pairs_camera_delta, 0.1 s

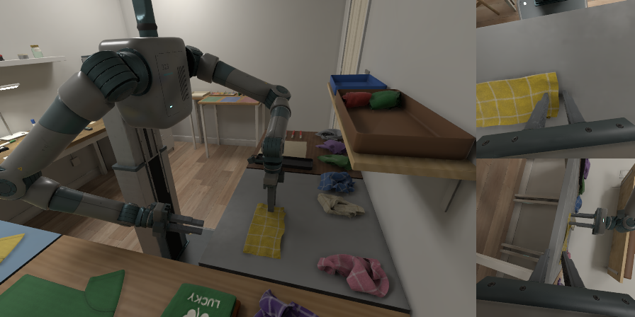R -141 254 836, 98 20 8, 21 -87 -45, 30. L 137 192 926, 5 90 43, 28 -43 86, 35. Camera 1377, -5 -89 -46

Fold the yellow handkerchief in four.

R: position x=+0 y=+0 z=+0 | L: position x=+1 y=+2 z=+2 rotation rx=+0.1 ry=+0.0 rz=+0.0 grip=-5
